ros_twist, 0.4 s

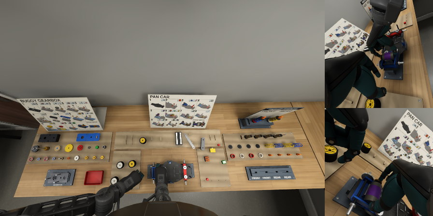R 107 21 71, 1 0 -100, 100 3 1, 40, tips 15 9 124, 15 83 125, 7 45 63, -10 42 56. L 80 144 111, 0 1 -100, -58 81 1, 17, tips 15 -24 124, 15 -70 125, 6 -43 74, -10 -40 66. Base. Head 0 69. Camera 216 0 887, 36 0 -93, 0 -100 0

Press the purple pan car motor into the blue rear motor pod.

right_twist: {linear: {x: -0.002, y: 0.001, z: 0.008}, angular: {x: 0.00, y: 0.00, z: 0.00}}
right_gripper: {position: 0.050}
right_thumb: {thumb_x: -0.002, thumb_y: -0.051, thumb_z: 0.002}
right_index: {index_x: -0.002, index_y: 0.056, index_z: 0.001}
right_middle: {middle_x: 0.000, middle_y: -0.002, middle_z: 0.010}
right_ring: {ring_x: 0.000, ring_y: 0.000, ring_z: 0.006}
left_twist: {linear: {x: 0.000, y: 0.000, z: 0.000}, angular: {x: 0.00, y: 0.00, z: 0.00}}
left_gripper: {position: 0.018}
left_thumb: {thumb_x: 0.000, thumb_y: 0.000, thumb_z: 0.000}
left_index: {index_x: 0.000, index_y: 0.000, index_z: 0.000}
left_middle: {middle_x: 0.000, middle_y: 0.000, middle_z: 0.000}
left_ring: {ring_x: 0.000, ring_y: 0.000, ring_z: 0.000}
cmd_vel: {linear: {x: 0.000, y: 0.000}, angular: {z: 0.000}}
head: {pan: 0.00, tilt: 0.00}
